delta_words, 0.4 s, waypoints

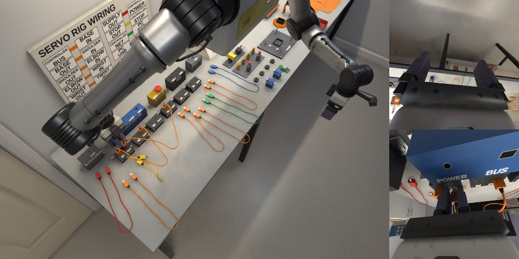R -303 912 491, 33 91 -26, 61 0 79, 15. L 541 816 591, 0 100 0, -61 0 -79, 94. Base. Camera 1760, 0 86 51, 100 0 0

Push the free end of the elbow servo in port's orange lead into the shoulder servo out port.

R left 1 down 13 tipnear 2 tipright 3 close 15 L near 1 B500500500
